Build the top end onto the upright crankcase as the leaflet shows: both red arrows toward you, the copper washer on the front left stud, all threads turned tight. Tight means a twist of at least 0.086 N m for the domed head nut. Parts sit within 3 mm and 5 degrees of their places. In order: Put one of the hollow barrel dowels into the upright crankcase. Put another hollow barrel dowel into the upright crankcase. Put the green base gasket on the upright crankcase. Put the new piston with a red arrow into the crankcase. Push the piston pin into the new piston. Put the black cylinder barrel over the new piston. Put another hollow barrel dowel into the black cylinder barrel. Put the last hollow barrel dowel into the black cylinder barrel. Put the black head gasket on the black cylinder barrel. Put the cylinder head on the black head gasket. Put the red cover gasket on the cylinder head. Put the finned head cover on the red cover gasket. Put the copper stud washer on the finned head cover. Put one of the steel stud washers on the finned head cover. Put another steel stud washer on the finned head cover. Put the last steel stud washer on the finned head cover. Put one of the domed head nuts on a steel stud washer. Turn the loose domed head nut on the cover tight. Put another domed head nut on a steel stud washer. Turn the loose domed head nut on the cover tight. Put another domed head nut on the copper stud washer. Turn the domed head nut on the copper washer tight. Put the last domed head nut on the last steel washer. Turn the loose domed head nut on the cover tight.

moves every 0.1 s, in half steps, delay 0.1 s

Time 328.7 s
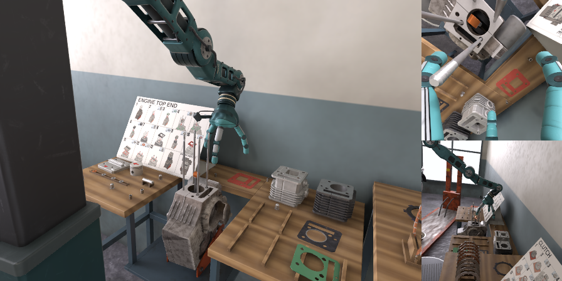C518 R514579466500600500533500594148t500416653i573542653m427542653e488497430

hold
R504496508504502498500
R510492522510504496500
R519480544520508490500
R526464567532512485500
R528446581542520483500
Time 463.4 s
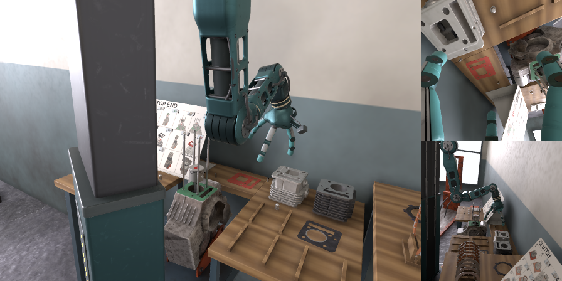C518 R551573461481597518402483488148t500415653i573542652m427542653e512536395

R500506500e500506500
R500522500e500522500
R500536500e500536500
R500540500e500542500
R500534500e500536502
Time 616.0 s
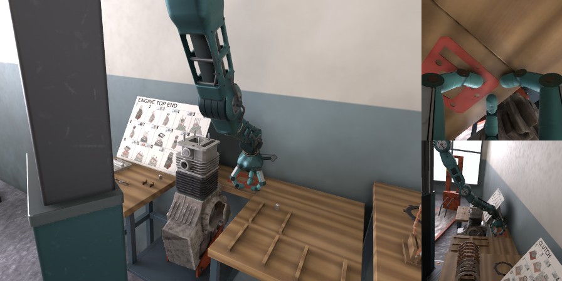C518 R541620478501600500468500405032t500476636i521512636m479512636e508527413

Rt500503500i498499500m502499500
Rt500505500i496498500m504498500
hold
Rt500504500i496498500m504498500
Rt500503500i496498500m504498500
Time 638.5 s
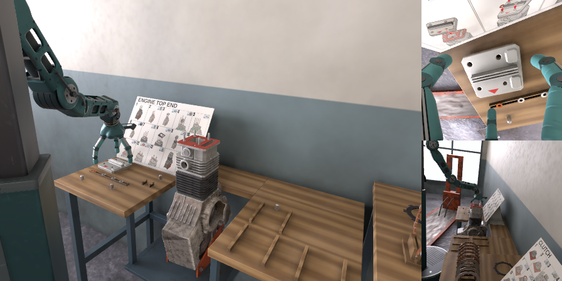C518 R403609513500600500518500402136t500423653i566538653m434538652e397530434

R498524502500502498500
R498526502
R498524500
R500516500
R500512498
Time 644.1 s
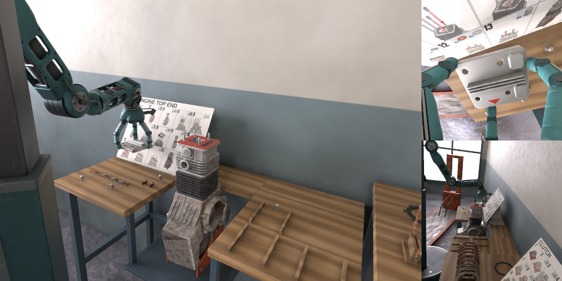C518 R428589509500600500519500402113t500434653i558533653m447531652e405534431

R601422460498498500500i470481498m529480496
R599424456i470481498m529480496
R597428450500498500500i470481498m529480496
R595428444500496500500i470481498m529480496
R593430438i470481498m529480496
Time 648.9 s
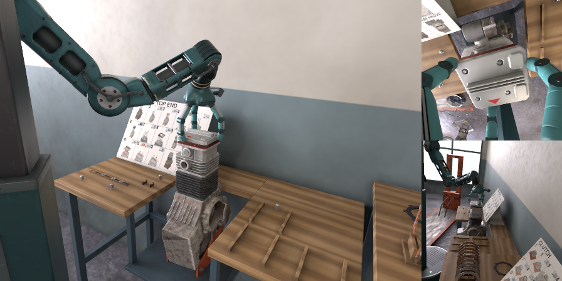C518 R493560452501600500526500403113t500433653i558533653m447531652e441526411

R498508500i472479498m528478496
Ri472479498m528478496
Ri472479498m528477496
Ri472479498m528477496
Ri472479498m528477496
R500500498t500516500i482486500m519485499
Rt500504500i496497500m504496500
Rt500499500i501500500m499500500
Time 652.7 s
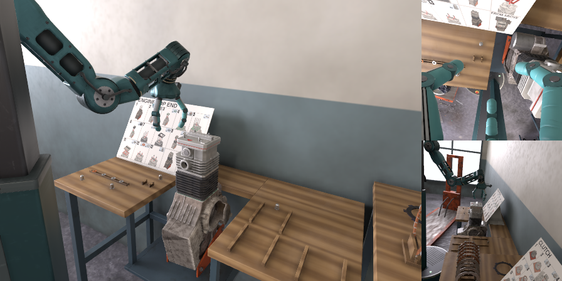C518 R461562480501600499566499425086t500443652i543525653m460523652e429528424

R391562550502462500500t500509500i490494489m511494485
R389564547500462502500t500511497i489494487m510494489
R389566539500462502500t500512492i490494490m510495494
R387570533500462500500t500511489i491495495m509495499
R385572525502462500500t500512487i492495498m505497499
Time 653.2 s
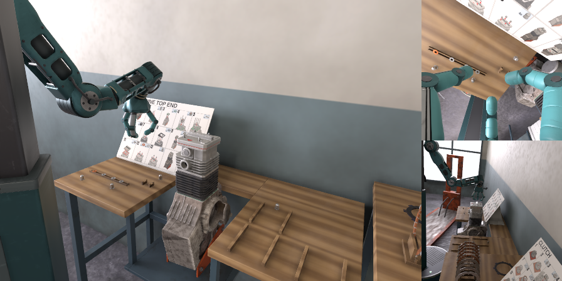C518 R432579492501600500588499452048t500460647i526515637m476514637e415533428

R384572519502462502500t500511492i495497500m504498500
R386572513500462502500t500508496i496498500
R388572507500462502500t500506499
R396568500502464502500t500505500
R408562496502468502500t500504500
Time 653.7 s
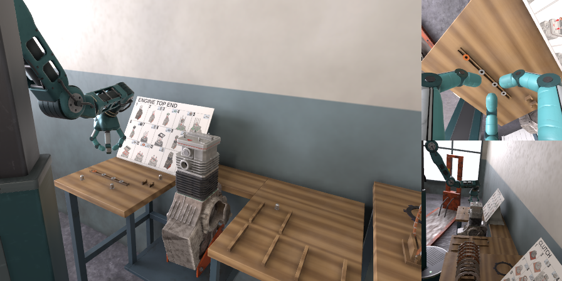C518 R403598496500600500599500484029t500475637i519511637m481511637e402535430

R432546494500478500500t500503499i498499499m502499499
R456530495500486500500t500502500i500500499m500500499
R480514496t500501500i501500500
R494504498500496502500
Rm500500501
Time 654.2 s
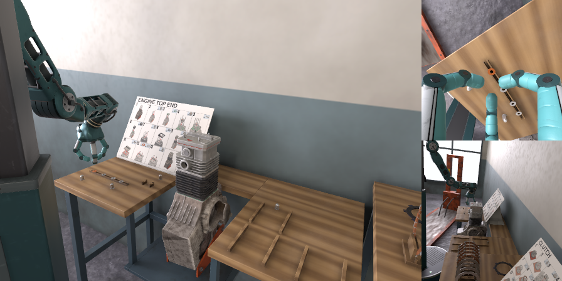C518 R389607495500600500600500499026t500478637i518511636m482511636e396536431

R500498500500500500500
hold
R500500500
R500502500
R500510502
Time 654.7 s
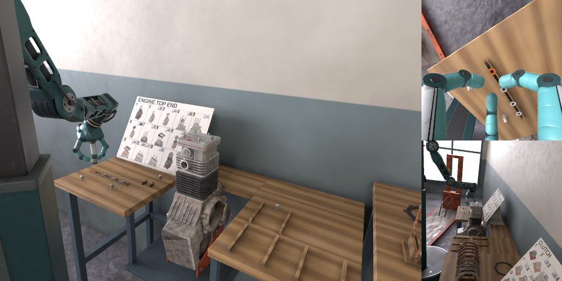C518 R389607494500600500600500500026t500478637i519511636m482511637e396536431

R500518502
R500530502
R500540502
R500540502
R500534500
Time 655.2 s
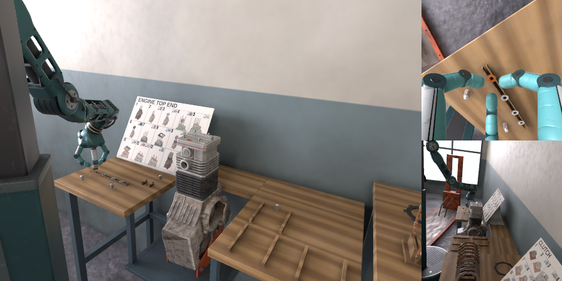C518 R389614495500600500600500500026t500478637i519511636m482511637e397534433

R500522500502500500500
R500514498
hold
hold
Rt500503500i498499500m502499500
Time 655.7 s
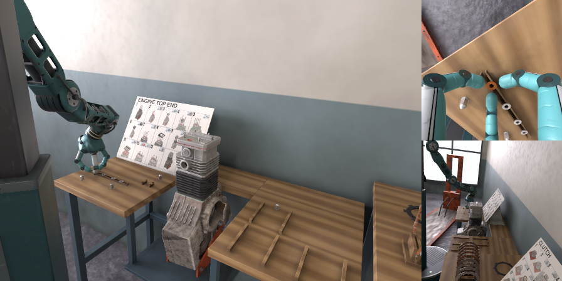C518 R389618495500600501600500500026t500479636i519511636m482510636e397533436

Rt500505500i496498500m504498500
hold
R500502500t500504500i496498500m504498500
Rt500503501i496498500m504498501
Rt500503501i496498500m504498501
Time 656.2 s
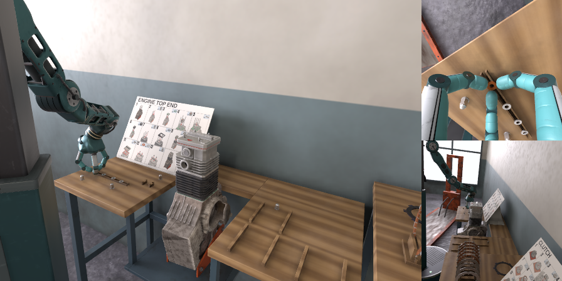C518 R389619495500600500600500500016t500484636i514508636m486508636e397533436

Rt500503501i496497500m504498501
Rt500504500i496497500m504498500
Rt500500499i499499499m501499499
Ri498499497m502499498
hold
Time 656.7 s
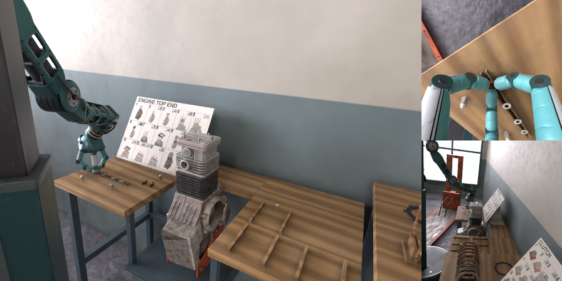C518 R389618495500600501600500500010t500486637i512507637m489507637e397533436

Ri498499498
Rt500501500i498499499
R500498500
R500494502
R500484502
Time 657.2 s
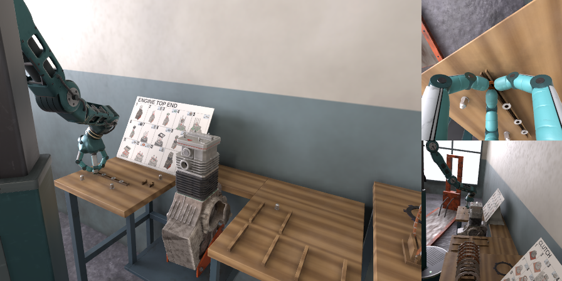C518 R389618495500600500600500500010t500486636i512507636m489506636e397533436

R500474500
R500462498
R500456498
R500462500
R500472500
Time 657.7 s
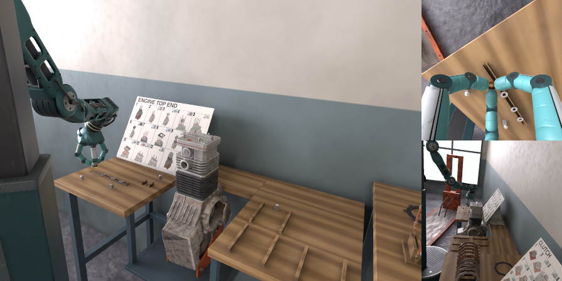C518 R389610495500600501600500500010t500486636i512507636m489506636e396535432

R500486500
hold
R500500500
hold
R502498500
R514492502500506500500
R530480501500512500500
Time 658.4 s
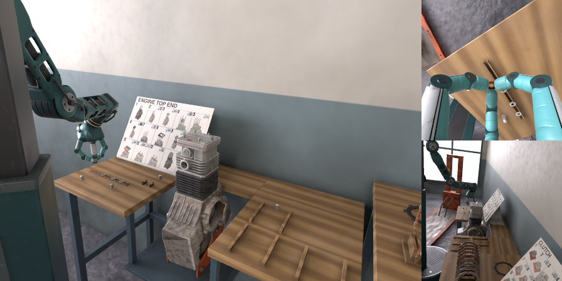C518 R390607495500600500600500500010t500486636i512507636m489506636e396536431

R556462501500522500500
R578446498500530500500
R598432494500538500500
R608426488500540500500
R612426481500542500500
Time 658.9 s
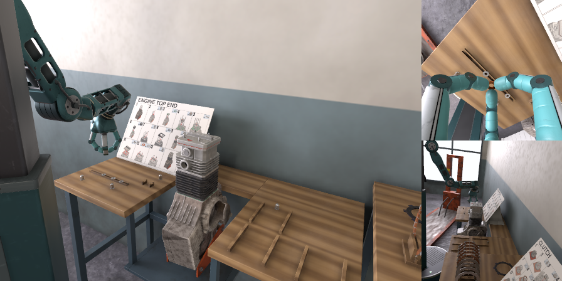C518 R405596495500600501598500478010t500486636i512507636m489506636e402537428

R611426475498544500500
R609428468498544500500
R607430462500542500500
R607432456500542498500
R607434450498544498500
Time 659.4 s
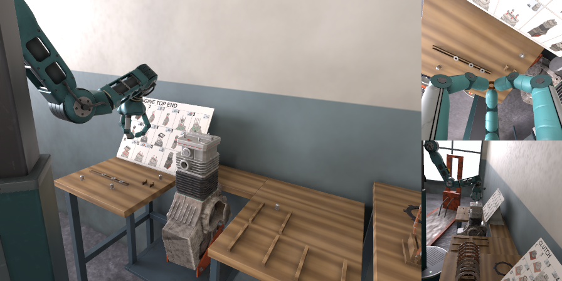C518 R434577488499600501582501443010t500486636i512507636m489506636e413536424

R603436442498544500500
R601438436498544500500
R598446428498544500500
R596452422500546498500
R590468416500546498500
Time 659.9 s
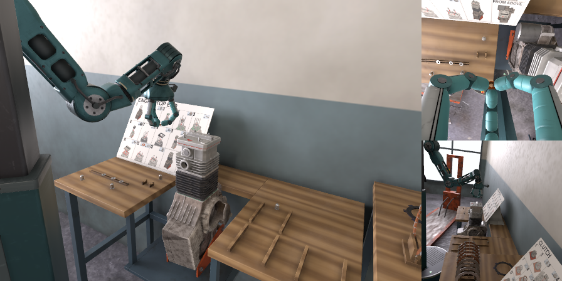C518 R461561472499600500553501415010t500486636i512507636m489506636e426533419

R584482414498544498500
R568498424498536500500
R549510441500528500500
R527516465500516500500
R512514484
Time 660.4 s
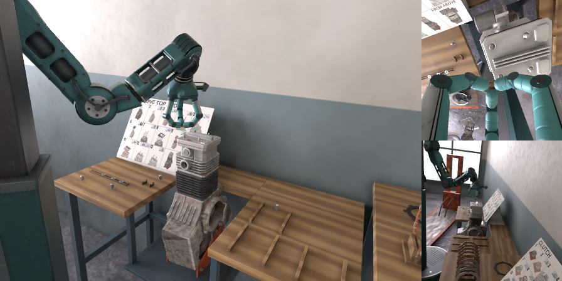C518 R481557452499600501520501402010t500486636i512507636m489506636e433532410

R502508496498502498500
hold
hold
hold
R498504500
